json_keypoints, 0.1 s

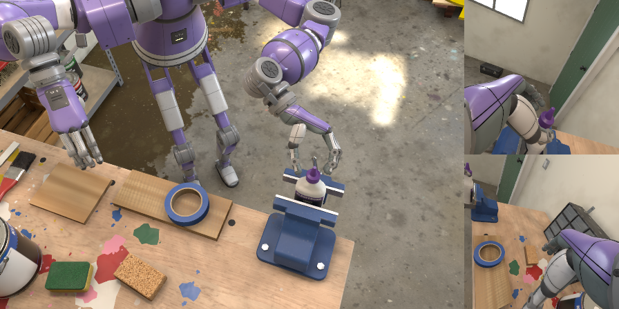R 482 -320 1162, 0 0 -100, 100 0 0, 96, tips 15 -12 123, 21 106 124, 4 106 125, -13 107 122. L 714 86 1094, 74 -35 -58, -43 -90 0, 46, tips 15 -16 125, 21 -77 125, 4 -77 125, -13 -78 121. Camera 1063 -197 1793, -54 17 -83, 40 91 -7
{"right": {"points": [482.4, -319.5, 1282.5, 424.3, -319.6, 1162.5, 540.3, -319.6, 1162.4], "thumb": [14.9, -12.0, 123.1], "index": [21.1, 105.6, 124.2], "middle": [3.9, 106.3, 125.3], "ring": [-12.6, 106.7, 121.6]}, "left": {"points": [625.7, 128.3, 1162.8, 700.3, 56.4, 1093.7, 728.5, 116.3, 1093.6], "thumb": [14.8, -15.9, 124.5], "index": [21.1, -77.0, 125.2], "middle": [4.1, -77.3, 125.0], "ring": [-12.6, -77.9, 121.3]}}

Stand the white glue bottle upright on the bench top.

{"right": {"points": [482.4, -319.5, 1283.1, 424.4, -319.5, 1163.1, 540.4, -319.5, 1163.1]}, "left": {"points": [633.4, 125.0, 1157.7, 708.1, 53.2, 1088.7, 736.3, 112.8, 1088.7], "thumb": [14.3, -16.0, 124.3], "index": [21.1, -77.1, 125.1], "middle": [4.2, -76.9, 124.9], "ring": [-12.6, -77.7, 121.2]}}
